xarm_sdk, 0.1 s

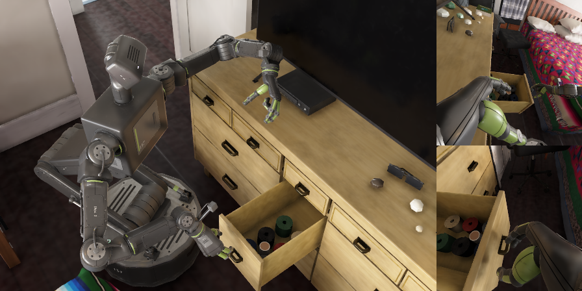R 477 -169 173, 13 61 -78, 78 -55 -31, 48, tips 15 15 124, 23 78 125, 6 78 125, -10 40 66, -21 39 60. L 441 202 478, -39 -69 -61, -92 35 18, 90, tips 15 6 125, 24 -99 126, 7 -100 125, -10 -40 66, -22 -40 59. Camera 856 -989 1650, -29 61 -73, 91 42 -2
right.set_servo_cartesian([476.6, -169.5, 173.3, -158.5, -33.2, 42.7])
right.set_gripper_position(425)
right.move_thumb(15.4, 15.2, 124.1)
right.move_index(23.3, 78.2, 125.2)
right.move_middle(6.1, 78.3, 125.2)
right.move_ring(-9.6, 40.0, 65.7)
right.move_little(-21.5, 39.3, 59.6)
left.set_servo_cartesian([441.2, 202.0, 477.6, 163.5, -50.3, -98.2])
left.set_gripper_position(798)
left.move_thumb(14.6, 5.9, 124.7)
left.move_index(23.8, -99.1, 125.5)
left.move_middle(6.7, -99.5, 125.1)
left.move_ring(-9.7, -40.4, 65.6)
left.move_little(-21.7, -39.6, 59.1)

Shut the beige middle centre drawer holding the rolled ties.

right.set_servo_cartesian([478.4, -167.7, 173.5, -158.5, -33.2, 42.7])
right.set_gripper_position(429)
right.move_thumb(15.4, 15.1, 124.1)
right.move_middle(6.1, 78.2, 125.1)
right.move_ring(-9.7, 39.7, 66.1)
right.move_little(-21.3, 39.4, 59.6)
left.set_servo_cartesian([441.1, 201.9, 477.6, 163.5, -50.4, -98.2])
left.set_gripper_position(800)
left.move_thumb(14.7, 5.8, 124.7)
left.move_index(23.8, -99.3, 125.5)
left.move_middle(6.6, -99.4, 125.8)
left.move_ring(-9.7, -40.5, 64.9)
left.move_little(-20.8, -39.7, 58.8)
